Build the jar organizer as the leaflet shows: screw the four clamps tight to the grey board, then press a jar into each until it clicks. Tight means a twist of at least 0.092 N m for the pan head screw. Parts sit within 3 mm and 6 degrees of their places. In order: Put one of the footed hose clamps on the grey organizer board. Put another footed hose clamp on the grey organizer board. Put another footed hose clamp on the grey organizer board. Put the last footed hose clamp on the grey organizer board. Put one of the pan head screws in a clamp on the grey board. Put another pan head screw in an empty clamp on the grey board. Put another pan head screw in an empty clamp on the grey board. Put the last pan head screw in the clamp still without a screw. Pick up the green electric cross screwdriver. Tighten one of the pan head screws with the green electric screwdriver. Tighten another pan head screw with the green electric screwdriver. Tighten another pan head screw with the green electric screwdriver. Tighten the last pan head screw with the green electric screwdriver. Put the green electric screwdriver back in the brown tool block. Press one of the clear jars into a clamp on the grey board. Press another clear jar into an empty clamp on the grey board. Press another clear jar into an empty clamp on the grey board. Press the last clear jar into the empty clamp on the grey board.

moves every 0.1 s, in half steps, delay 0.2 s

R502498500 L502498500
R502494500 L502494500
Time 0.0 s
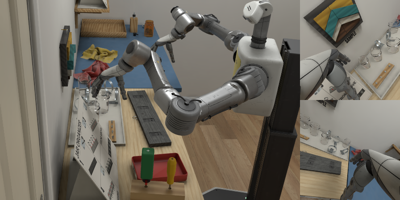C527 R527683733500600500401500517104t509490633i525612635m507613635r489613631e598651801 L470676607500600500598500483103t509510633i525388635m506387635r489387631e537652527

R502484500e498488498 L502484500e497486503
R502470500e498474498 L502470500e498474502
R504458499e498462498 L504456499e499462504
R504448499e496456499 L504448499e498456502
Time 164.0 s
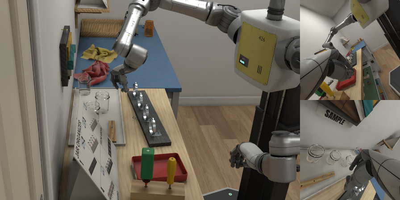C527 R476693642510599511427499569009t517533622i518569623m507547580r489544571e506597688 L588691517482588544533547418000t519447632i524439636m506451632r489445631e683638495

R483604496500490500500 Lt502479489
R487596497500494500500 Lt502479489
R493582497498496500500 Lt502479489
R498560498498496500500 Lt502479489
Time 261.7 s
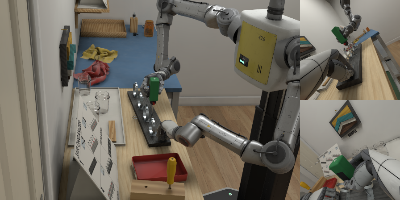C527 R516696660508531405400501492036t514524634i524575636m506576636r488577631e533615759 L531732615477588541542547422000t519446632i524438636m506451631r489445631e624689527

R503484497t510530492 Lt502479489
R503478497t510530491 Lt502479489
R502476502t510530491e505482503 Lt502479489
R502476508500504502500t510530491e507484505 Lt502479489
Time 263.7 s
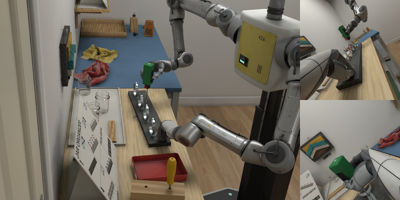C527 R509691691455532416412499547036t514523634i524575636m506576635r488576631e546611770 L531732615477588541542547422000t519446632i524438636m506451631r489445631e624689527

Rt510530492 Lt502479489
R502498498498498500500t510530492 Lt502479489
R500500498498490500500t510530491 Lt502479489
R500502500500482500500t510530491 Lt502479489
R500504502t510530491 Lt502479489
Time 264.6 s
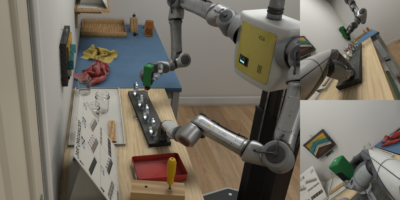C527 R509692691463531412408500539036t514523634i524575636m506576635r488576631e547610770 L531732615477588541542547422000t519446632i524438636m506451631r489445631e624689527

R502502500t510530491 Lt502479489
R502502500t510530491 Lt502479489
Rt510530491 Lt502479489
Rt510530491 Lt502479489
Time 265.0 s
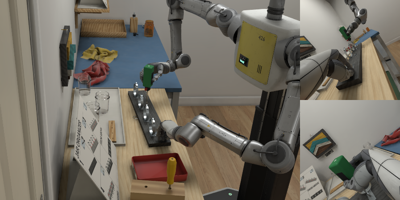C527 R509693691463531412408500539036t514523634i524575636m506576635r488576631e546611769 L531732615477588541542547422000t519446632i524438636m506451631r489445631e624689527

Rt510530491m500490497 Lt502479489
Rt510530491 Lt502479489
Rt510530491 Lt502479489
R502498500t510530491 Lt502479489
R502500500t510530491 Lt502479489
R502502500t510530491 Lt502479489
R504504499t510530491i499482495 Lt502479489
Rt510530492 Lt502479489
R502504500t510530492r499496499 Lt502479489
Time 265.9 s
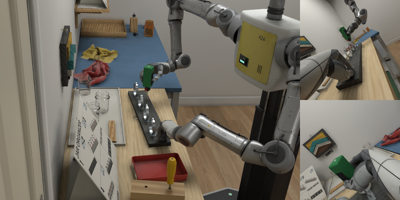C527 R509694691463531412408499539036t514523634i524575636m506576635r488576631e546611769 L531732615477588541542547422000t519446632i524438636m506451631r489445631e624689527

Rt510530491 Lt502479489
R502504500t510530491 Lt502479489
Rt510530491 Lt502479489
Rt510530491 Lt502479489
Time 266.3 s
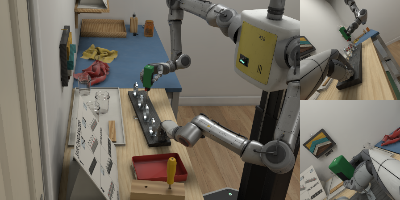C527 R509694691463531412408499539036t514523634i524575636m506576635r488576631e546611769 L531732615477588541542547422000t519446632i524438636m506451631r489445631e624689527

R502504498t510530491 Lt502479489
Rt510530491 Lt502479489
R502504500t510530491 Lt502479489
Rt510530491 Lt502479489
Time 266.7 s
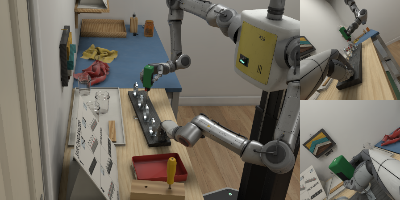C527 R509694691463531412408499539036t514523634i524575636m506576635r488576631e545612769 L531732615477588541542547422000t519446632i524438636m506451631r489445631e624689527

R504506499t510530491 Lt502479489
Rt510530491 Lt502479489
Rt510530492 Lt502479489
Rt510530492 Lt502479489
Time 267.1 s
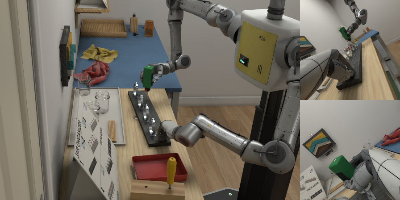C527 R509694691463530412408499539036t514523634i524575636m506576635r488576631e545612769 L531732615477588541542547422000t519446632i524438636m506451631r489445631e624689527

Rt510530491 Lt502479489
Rt510530491 Lt502479489
R502506500t510530491 Lt502479489
Rt510530491 Lt502479489
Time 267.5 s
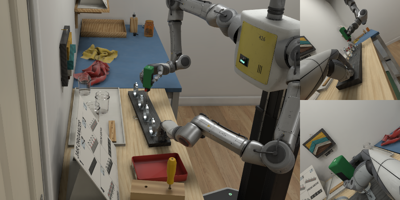C527 R509694691463531412408499539036t514523634i524575636m506576635r488576631e545612769 L531732615477588541542547422000t519446632i524438636m506451631r489445631e624689527

Rt510530491 Lt502479489
Rt510530491 Lt502479489
Rt510530491 Lt502479489
Rt510530491 Lt502479489
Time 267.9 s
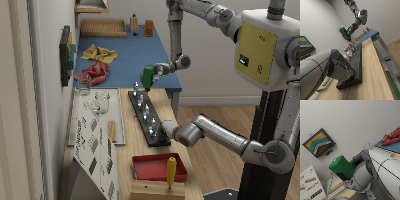C527 R509695691463531412408499539036t514523634i524575636m506576635r488576631e545612769 L531732615477588541542547422000t519446632i524438636m506451631r489445631e624689527

R504506499t510530491 Lt502479489
Rt510530491 Lt502479489
Rt510530491 Lt502479489
Rt510530491 Lt502479489
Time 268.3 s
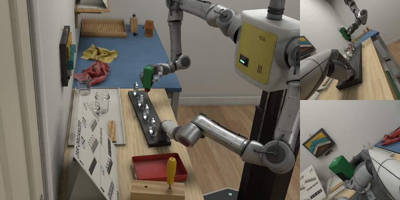C527 R509695691463531412408499539036t514523634i524575636m506576635r488576631e545612769 L531732615477588541542547422000t519446632i524438636m506451631r489445631e624689527

Rt511530491 Lt502479489
R502506500t511530491 Lt502479489
Rt511530491 Lt502479489
Rt511530491r501496499 Lt502479489
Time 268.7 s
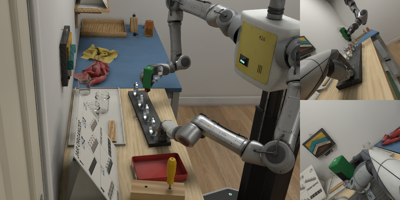C527 R509695691463531412408499539036t514523634i524575636m506576635r488576631e545613769 L531732615477588541542547422000t519446632i524438636m506451631r489445631e624689527

Rt511530491 Lt502479489
Rt511530491 Lt502479489
R504506499t511530491 Lt502479489
Rt511530491 Lt502479489
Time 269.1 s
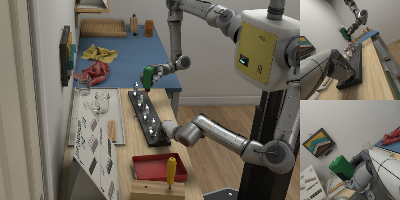C527 R509695691463531412408500539036t514523634i524575636m506576635r489576631e545613769 L531732615477588541542547422000t519446632i524438636m506451631r489445631e624689527

Rt511530491 Lt502479489
Rt511530491 Lt502479489
Rt511530491 Lt502479489
R502506500t511530491 Lt502479489
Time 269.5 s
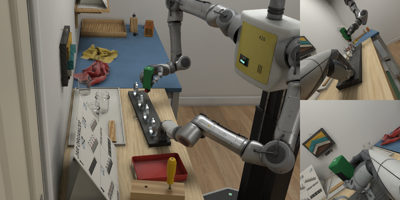C527 R509696691463531412408499539036t514523634i525575636m506576635r489576631e545613769 L531732615477588541542547422000t519446632i524438636m506451631r489445631e624689527

Rt511530491 Lt502479489
Rt511530491i499482494 Lt502479489
Rt511530491 Lt502479489
Rt511530491 Lt502479489
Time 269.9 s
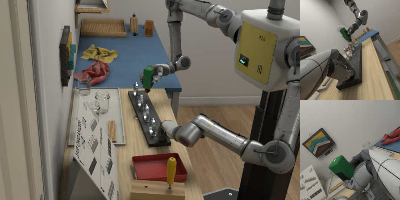C527 R509696691463531412408499539036t514523634i525575636m506576635r489576631e545613769 L531732615477588541542547422000t519446632i524438636m506451631r489445631e624689527

R502504500t511530491 Lt502479489
R502504500t511530491 Lt502479489
Rt511530491 Lt502479489
R502504500t511530491 Lt502479489
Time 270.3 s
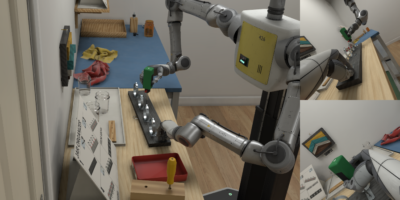C527 R509696691463531412408500539036t514523634i525575635m506576635r489576631e545613769 L531732615477588541542547422000t519446632i524438636m506451631r489445631e624689527

Rt511530491i498482495 Lt502479489
R502504500t512530491 Lt502479489
Rt512530491 Lt502479489
Rt512530491 Lt502479489
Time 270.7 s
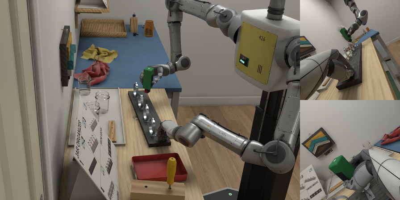C527 R509696691463531412408500539036t514523634i525575635m506576635r489576631e544614769 L531732615477588541542547422000t519446632i524438636m506451631r489445631e624689527

R502504502t512530491r499496499 Lt502479489
Rt511529492 Lt502479489
Rt511527492m499487495 Lt502479489
Rt511527492 Lt502479489
